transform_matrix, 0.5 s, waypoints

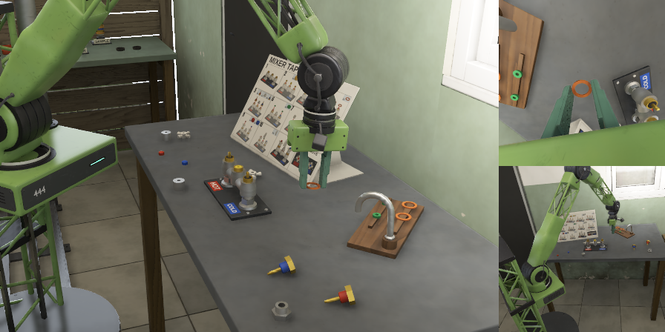R 810 82 78, -3 -4 -100, -79 -62 5, 31. Base. Camera 1212 -977 616, -42 81 -40, 89 46 0
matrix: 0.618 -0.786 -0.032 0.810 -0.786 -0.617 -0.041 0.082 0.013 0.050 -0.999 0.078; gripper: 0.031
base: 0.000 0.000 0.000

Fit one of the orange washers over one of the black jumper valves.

matrix: 0.852 -0.523 -0.040 0.718 -0.524 -0.848 -0.079 0.070 0.008 0.088 -0.996 0.088; gripper: 0.027
